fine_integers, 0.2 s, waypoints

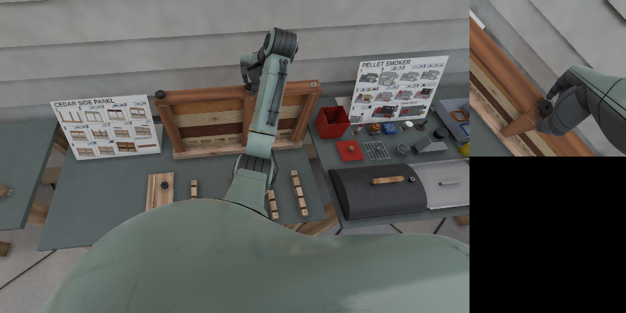R 662 -338 1095, 0 -1 -100, 100 -2 0, 31, tips 20 22 148, 19 92 150, 8 53 90, -13 49 79. Base. Head -24 60. Camera 91 -27 1688, 46 -20 -87, -40 -92 0
66244,-33835,109540,22430,21946,-147,3129,1993,2174,14843,1942,9154,15031,791,5273,8953,-1327,4856,7924,0,0,0,-4135,10454

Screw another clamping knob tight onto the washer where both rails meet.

66320,-33864,109591,18166,25604,-5,3154,2006,2262,14846,1955,9034,14980,788,5287,8990,-1329,4890,7882,2,0,7,-4024,10438
